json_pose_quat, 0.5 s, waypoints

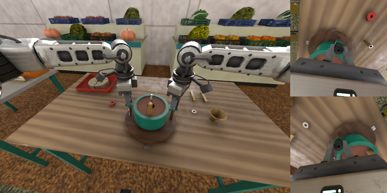R 429 -107 135, 0 0 -100, -82 58 0, 27. L 443 101 135, 0 0 -100, 99 14 0, 28. Base. Head 3 41. Camera 124 5 439, 75 5 -66, 6 -100 0
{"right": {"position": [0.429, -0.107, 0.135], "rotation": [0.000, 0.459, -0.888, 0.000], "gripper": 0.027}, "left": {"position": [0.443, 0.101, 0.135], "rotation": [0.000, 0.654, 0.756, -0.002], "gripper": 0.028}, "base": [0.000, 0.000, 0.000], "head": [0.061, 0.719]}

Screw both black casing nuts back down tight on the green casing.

{"right": {"position": [0.428, -0.107, 0.130], "rotation": [0.000, 0.321, -0.947, 0.000], "gripper": 0.000}, "left": {"position": [0.443, 0.101, 0.131], "rotation": [0.001, 0.757, 0.653, -0.001], "gripper": 0.000}}
